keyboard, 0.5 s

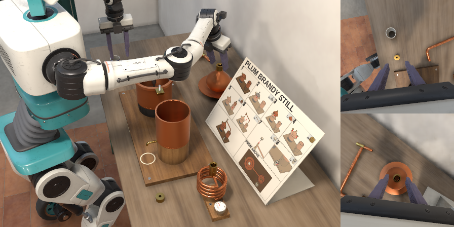R 191 922 1306, 24 94 24, 72 0 -70, 56. L -219 906 1359, 0 100 0, 96 0 27, 54. Base. Camera 1053, -1 67 74, 100 1 0

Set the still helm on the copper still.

R> d3 f11 w3
